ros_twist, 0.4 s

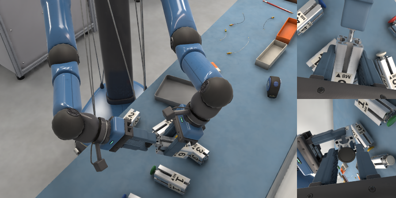R 744 33 161, 1 86 -51, -14 -50 -85, 35. L 745 92 134, 0 -50 -87, -100 0 0, 40. Camera 1245 -43 870, -68 11 -73, 16 99 0

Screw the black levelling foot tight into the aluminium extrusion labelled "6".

right_twist: {linear: {x: 0.001, y: -0.001, z: -0.002}, angular: {x: -0.01, y: -0.26, z: 0.14}}
right_gripper: {position: 0.035}
left_twist: {linear: {x: 0.000, y: 0.000, z: 0.000}, angular: {x: 0.00, y: 0.00, z: 0.00}}
left_gripper: {position: 0.030}
